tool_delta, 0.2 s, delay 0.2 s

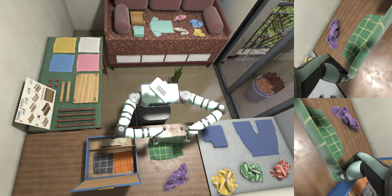R 180 1409 320, -30 87 40, 16 45 -88, 0, tips 12 33 105, 17 39 105, 3 40 106. L 479 1412 349, 9 89 45, -2 -45 89, 0, tips 9 -34 105, 16 -40 105, 3 -40 106. Base. Camera 1580, 8 89 45, 100 -9 0

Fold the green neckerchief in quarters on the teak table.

R511481539508501498500t502520492i499489495m501493497 L506518540491500501500t505482493i500511495m501507496 B500500500
